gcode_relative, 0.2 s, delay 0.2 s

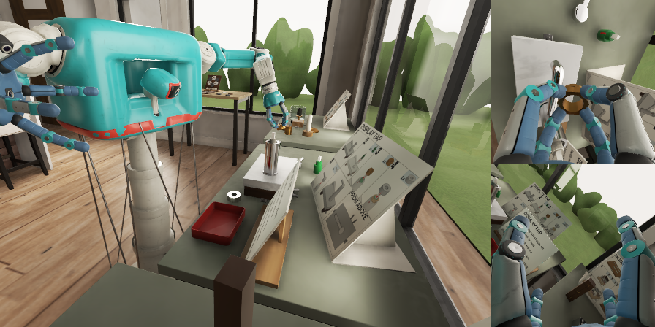R 354 -340 381, 70 71 -7, 71 -70 -4, 126, tips 0 -73 123, 72 0 123, 0 72 123, -72 0 123. L 362 368 222, 35 10 -93, 30 93 21, 29, tips 0 21 122, 20 0 122, 0 -21 122, -20 0 122. Base. Camera 754 -510 439, -49 79 -38, 84 54 4

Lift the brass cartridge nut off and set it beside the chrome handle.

T2 G91 G1 X-9.9 Y31.3 Z-43.6 A3.1 B5.7 C-8.3 S14.3
